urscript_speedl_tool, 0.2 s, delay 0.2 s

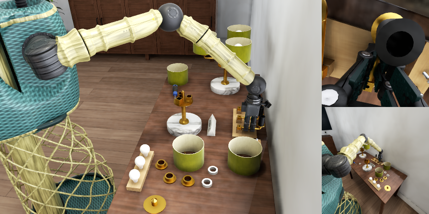R 363 892 1177, -4 100 1, -21 0 -98, 9. Base. Camera 937, -4 53 84, 100 7 0

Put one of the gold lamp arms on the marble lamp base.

speedl(in_tool([-0.001, -0.002, -0.064, 0.00, 0.00, 0.00]), a=5)
rq_move(255)
set_base([0.000, 0.000, 0.00])
